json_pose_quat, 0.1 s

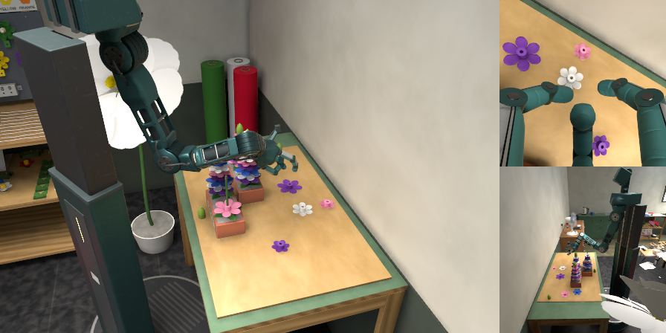R 412 -330 954, 57 -33 -75, -53 -85 -3, 32, tips 0 -21 144, 25 15 153, 19 -11 99. Base. Camera -515 -1027 1731, 61 57 -55, 68 -74 -1
{"arm": {"position": [0.412, -0.330, 0.954], "rotation": [0.083, 0.899, -0.264, 0.340], "gripper": 0.032, "thumb": [0.000, -0.021, 0.144], "index": [0.025, 0.015, 0.153], "middle": [0.019, -0.011, 0.099]}, "base": [0.000, 0.000, 0.000]}

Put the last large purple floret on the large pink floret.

{"arm": {"position": [0.450, -0.322, 0.934], "rotation": [0.064, 0.922, -0.217, 0.316], "thumb": [0.000, -0.021, 0.143], "index": [0.026, 0.014, 0.153], "middle": [0.019, -0.010, 0.099]}}
